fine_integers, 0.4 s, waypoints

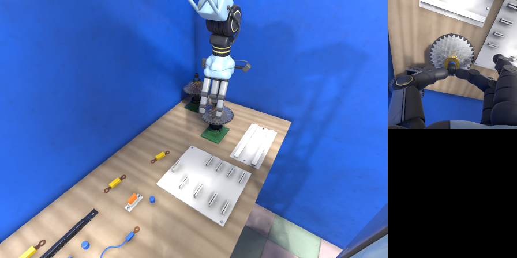R 696 -136 180, 0 0 -100, -61 79 0, 14, tips 0 -21 158, 30 95 176, 0 17 161, -30 95 176. Camera 184 282 597, 64 -39 -66, -53 -85 -1
69604,-13643,18014,10063,-29753,14,1386,0,-2060,15845,3034,9545,17615,0,1657,16054,-3035,9456,17646

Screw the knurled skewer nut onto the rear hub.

69496,-13785,17782,16143,-26844,32,2170,0,-2624,15850,3034,9549,17629,0,2142,16052,-3034,9419,17662
